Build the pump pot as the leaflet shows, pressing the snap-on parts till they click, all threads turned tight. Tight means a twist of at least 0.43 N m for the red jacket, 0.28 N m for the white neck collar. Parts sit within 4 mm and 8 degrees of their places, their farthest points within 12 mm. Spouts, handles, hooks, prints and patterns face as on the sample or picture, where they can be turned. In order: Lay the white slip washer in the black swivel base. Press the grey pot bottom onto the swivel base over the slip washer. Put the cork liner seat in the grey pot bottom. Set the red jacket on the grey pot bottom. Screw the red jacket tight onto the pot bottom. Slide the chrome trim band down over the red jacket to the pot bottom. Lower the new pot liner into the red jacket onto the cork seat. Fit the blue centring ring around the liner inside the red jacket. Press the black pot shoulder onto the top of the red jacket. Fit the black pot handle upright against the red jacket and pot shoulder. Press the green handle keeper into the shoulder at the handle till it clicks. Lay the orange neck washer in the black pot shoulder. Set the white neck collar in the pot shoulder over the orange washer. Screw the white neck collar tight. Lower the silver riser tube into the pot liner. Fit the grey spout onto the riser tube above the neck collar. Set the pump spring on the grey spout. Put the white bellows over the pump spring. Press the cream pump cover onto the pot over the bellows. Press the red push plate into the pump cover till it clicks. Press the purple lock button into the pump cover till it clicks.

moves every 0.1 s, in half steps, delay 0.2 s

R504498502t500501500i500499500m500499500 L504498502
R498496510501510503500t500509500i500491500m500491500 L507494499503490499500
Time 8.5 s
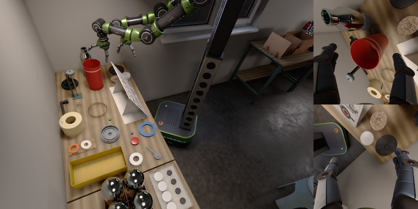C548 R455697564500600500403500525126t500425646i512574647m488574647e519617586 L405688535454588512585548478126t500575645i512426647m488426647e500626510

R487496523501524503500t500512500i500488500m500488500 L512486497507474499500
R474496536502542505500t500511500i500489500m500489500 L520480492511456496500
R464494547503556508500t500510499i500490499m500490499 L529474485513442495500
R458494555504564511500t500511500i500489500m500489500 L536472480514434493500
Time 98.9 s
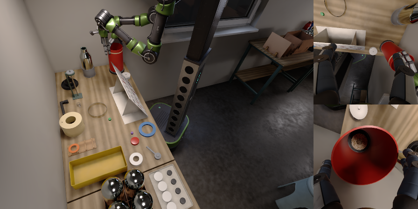C548 R427702588491598484450481416126t500412637i512587638m488587638e508624584 L423664523500600500456500590126t500575645i512426647m488426647e505649492

R498498500502350500500
R496498499502350502500
R496498497502350502500
R498498498500350502500
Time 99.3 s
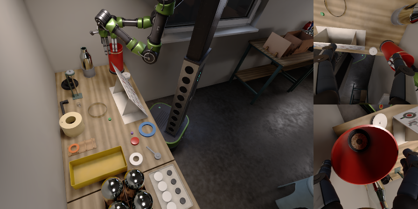C548 R426702588504598482521482404126t500412637i512587638m488587638e514630584 L423664523500600500456500590126t500575645i512426647m488426647e505649492

R498498498500358502500
R498498500502398502500
R498498500501444504500
hold
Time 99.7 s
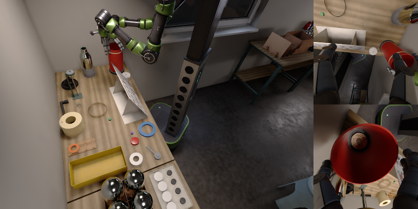C548 R426702587518598493590481461126t500412637i512587638m488587638e518633585 L423664523500600500456500590126t500575645i512426647m488426647e505649492

hold
R504498501500498500500
hold
hold
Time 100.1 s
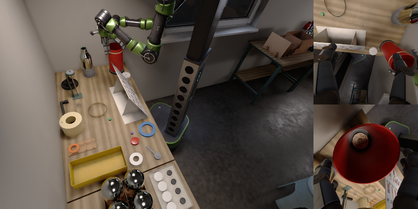C548 R425702587517598498597483484126t500412637i512587638m488587638e519633586 L423664523500600500456500590126t500575645i512426647m488426647e505649492

hold
Rt500505503i500495503m500496503
hold
Rt500505503m500496503
Rt500503502i500496502m500495503
Rt500503502i500497502m500495503
Rt500503502i500497502m500495503
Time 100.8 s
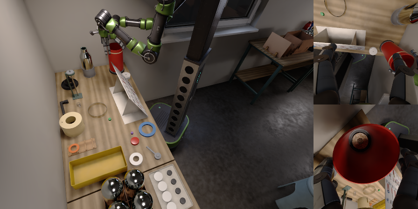C548 R425702587517598498597483485126t500416640i512583641m488584641e519633586 L423664523500600500456500590126t500575645i512426647m488426647e505649492

Rt500503502i500498502m500495503
Rt500503502i500497502m500499501
Rt500503502i500497502m500501499
Rt500504502i500495502m500501499
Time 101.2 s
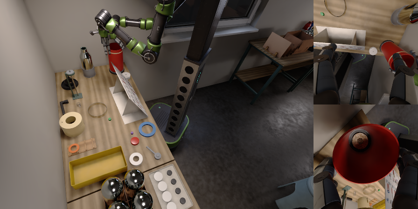C548 R425702587517598498597482485126t500419642i512580643m488580644e519633586 L423664523500600500456500590126t500575645i512426647m488426647e505649492

Rt500504503i500501500
Rt500499500i500499500
Rt500503501i500496502m500496502
R504500501t500507502i500492503m500493503
Rt500510504i500490504m500491504
Rt500508503
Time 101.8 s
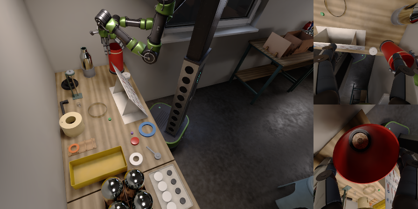C548 R425702587517598498597483485126t500423644i512580643m488580643e519633586 L423664523500600500456500590126t500575645i512426647m488426647e505649492

R504500503500524500500t500509503i500488505m500490504
R505502505500568500500
R505504507500610500500t500508503
R504504509500634502500
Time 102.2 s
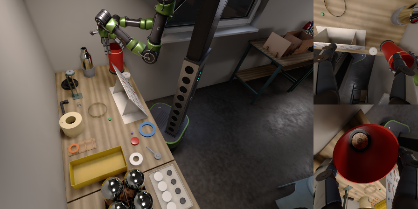C548 R425702588518598496596482479126t500426645i512578644m488578644e518633586 L423664523500600500456500590126t500575645i512426647m488426647e505649492

R507504507502644502500
R509504508502648500500
R509504506502648500500
R509504506502648498500
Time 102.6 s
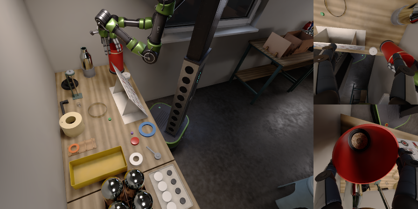C548 R426702588511598485558481420126t500425645i512578644m488577644e516631585 L423664523500600500457500590126t500575645i512426647m488426647e505649492

R511504504502648498500
R512504502502648498500
R512504500502648498500
R513502498502648498500
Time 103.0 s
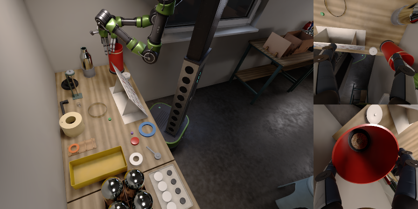C548 R426702589496598482480481404126t500425645i512578644m488577644e510627584 L423664523500600500457500590126t500575645i512426647m488426647e505649492

R513504496501648496500
R511502496501646496500
R509502494499646496500m500493503
R509502494498646498500
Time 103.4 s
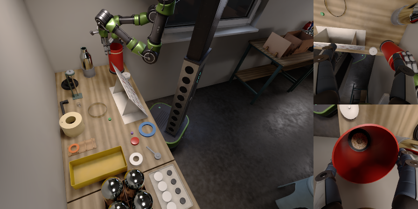C548 R427702589484598491415481450126t500425645i512578644m488577644e505622585 L423664523500600500457500590126t500575645i512426647m488426647e505649492

R507502493498648498500
R507504493498648498500
R503504492498648498500
R503502494498648498500
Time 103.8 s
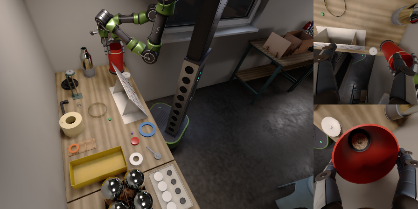C548 R427702588482598505406481529126t500425645i512578644m488578644e504621587 L423664523500600500456500590126t500575645i512426647m488426647e505649492

R501502494496648497500
R499502496496648499500
R499504496496648499500
R499502496498648502500
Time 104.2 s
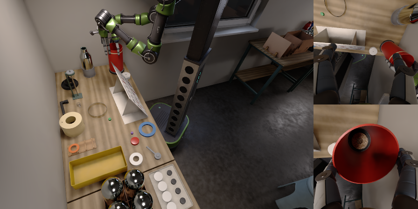C548 R427702587492598517457481589126t500425645i512578644m488578644e508624589 L423664523500600500456500590126t500575645i512426647m488426647e505649492

R498504498498648502500
R498504500498648502500
R496502497498624502500i500487505m500492503
R499502496497578504500
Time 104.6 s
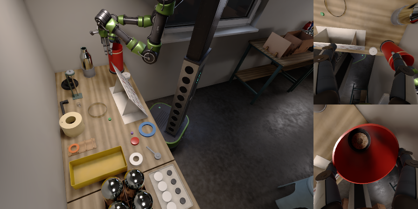C548 R426702587507598517537481591126t500426645i512578644m488578644e514630589 L423664523500600500457500590126t500575645i512426647m488426647e505649492

R499502496497538504500
hold
hold
hold
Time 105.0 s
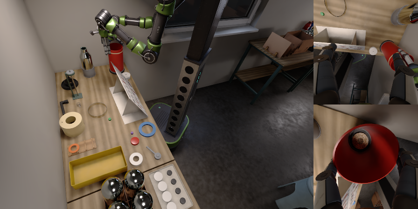C548 R426702587513598512572482567126t500426645i512579644m488578644e517632588 L423664523500600500457500590126t500575645i512426647m488426647e505649492

R502506500500522502500t500509504i500483506m500489505
R502508502500542502500t500518505i500477507m500482506
R502508502500560502500t500521506i500475508m500480507
R502510502500562502500
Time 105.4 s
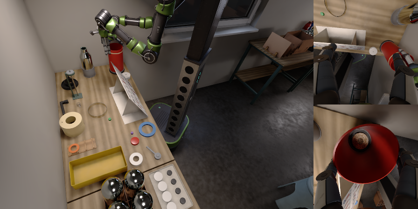C548 R426702587514598512574482565126t500426646i512579644m488579644e517632588 L423664523500600500456500590126t500575645i512426647m488426647e505649492

R502508502498548502500i500473508m500479507
Rt500518505
hold
hold
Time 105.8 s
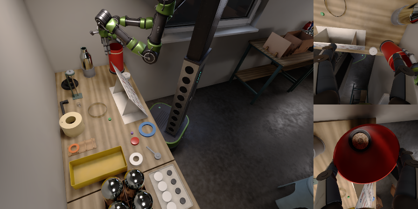C548 R425702587517598507590482539126t500429646i512579644m488579644e518633587 L423664523500600500456500590126t500575645i512426647m488426647e505649492

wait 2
R504504501500502502500t500509503i500486505m500489504
R504500501500500500500t500499500i500500501m500500501
R504498501t500498500i500502499m500502499
Rt500498499i500503498m500503498
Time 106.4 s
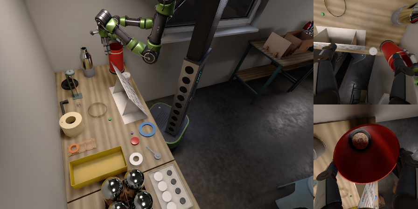C548 R425702587517598507591482537126t500429646i512579644m488579644e518633587 L423664523500600500456500590126t500575645i512426647m488426647e505649492

Rt500498499i500503497m500503497
Rt500490495i500507495m500507495
Rt500485491i500508494m500508494
R502494500t500486491i500503497m500504497
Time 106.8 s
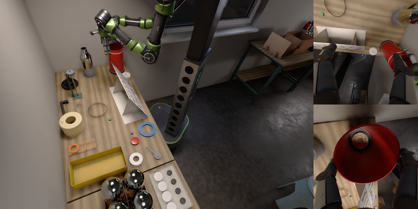C548 R425702587517598507591481537126t500425645i512582642m488582642e518633587 L423664523500600500457500590126t500575645i512426647m488426647e505649492

R502478500t500494495
R502460500t500499499
R502444502497500506500i500500501
R504438503496500511500
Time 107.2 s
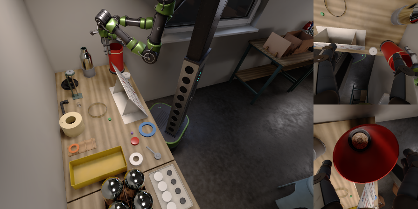C548 R426701587517598507591482537126t500411636i512587638m488588638e518633587 L423664523500600500457500590126t500575645i512426647m488426647e505649492

R504440503493500515500
R506450503496500513500
R503468505496500509500
R504484503
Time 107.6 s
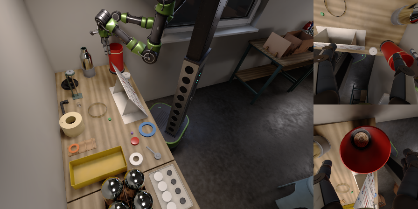C548 R425692587512599505592487537126t500412637i512588639m488588638e522635587 L423664523500600500457500590126t500575645i512426647m488426647e505649492

hold
hold
hold
hold
